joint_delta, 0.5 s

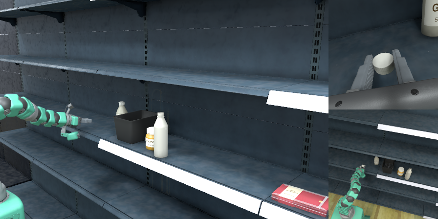R joints 10 -2 21 35 -162 14 -54, 597 -104 56, 96 -17 -20, -18 -98 1, 32. Torso joints 240. Camera -603 -1616 541, 77 60 -22, 61 -79 0

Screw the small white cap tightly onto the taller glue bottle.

R501500500500499500501490 T553
